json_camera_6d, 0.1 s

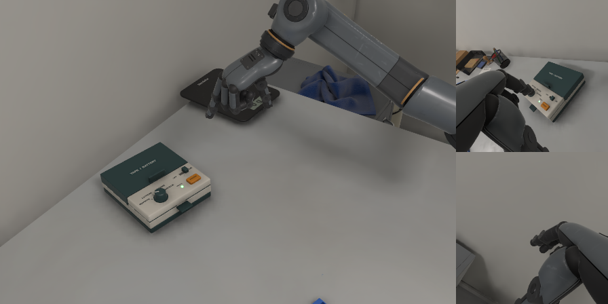R 358 -618 1622, 2 78 63, -83 -34 45, 96, tips 17 -13 122, 29 106 124, 6 107 125, -18 107 121. L 22 -83 1039, -1 74 67, 92 -25 29, 70, tips 17 13 122, 29 -104 124, 6 -44 75, -13 -40 66. Camera 783, -2 -78 -63
{"right": {"position": [0.358, -0.618, 1.622], "rotation": [-0.564, 0.527, -0.636, -0.825, -0.342, 0.449], "gripper": 0.096, "thumb": [0.017, -0.013, 0.122], "index": [0.029, 0.106, 0.124], "middle": [0.006, 0.107, 0.125], "ring": [-0.018, 0.107, 0.121]}, "left": {"position": [0.022, -0.083, 1.039], "rotation": [-0.382, -0.620, 0.685, 0.924, -0.246, 0.292], "gripper": 0.070, "thumb": [0.017, 0.013, 0.122], "index": [0.029, -0.104, 0.124], "middle": [0.006, -0.044, 0.075], "ring": [-0.013, -0.040, 0.066]}}

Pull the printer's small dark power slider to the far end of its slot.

{"right": {"position": [0.357, -0.618, 1.622], "rotation": [-0.564, 0.527, -0.635, -0.825, -0.343, 0.449], "gripper": 0.096, "thumb": [0.017, -0.013, 0.122], "index": [0.029, 0.106, 0.124], "middle": [0.006, 0.107, 0.125], "ring": [-0.018, 0.107, 0.121]}, "left": {"position": [0.025, -0.084, 1.037], "rotation": [-0.382, -0.619, 0.686, 0.924, -0.252, 0.288], "gripper": 0.070, "thumb": [0.017, 0.013, 0.122], "index": [0.029, -0.106, 0.124], "middle": [0.006, -0.044, 0.075], "ring": [-0.013, -0.040, 0.067]}}
